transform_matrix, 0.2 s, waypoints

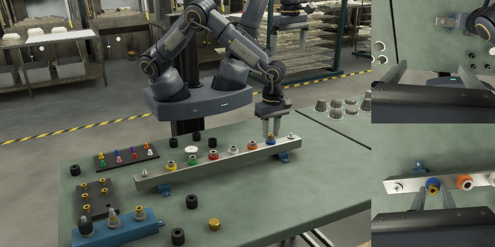R 496 81 922, 0 -1 -100, -1 -100 1, 33. L 395 208 1185, 0 0 -100, 0 -100 0, 110. Base. Camera 1341 -522 1437, -86 29 -41, 35 93 -7
right matrix: 1.000 -0.009 0.000 0.496 -0.009 -1.000 -0.008 0.081 0.000 0.008 -1.000 0.922; gripper: 0.033
left matrix: 1.000 0.000 -0.002 0.395 0.000 -1.000 -0.001 0.208 -0.002 0.001 -1.000 1.185; gripper: 0.110
base: 0.000 0.000 0.000

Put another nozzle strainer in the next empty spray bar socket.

right matrix: 1.000 -0.008 0.001 0.496 -0.008 -1.000 -0.007 0.081 0.001 0.007 -1.000 0.935
left matrix: 1.000 0.000 -0.001 0.395 0.000 -1.000 0.000 0.208 -0.001 0.000 -1.000 1.185
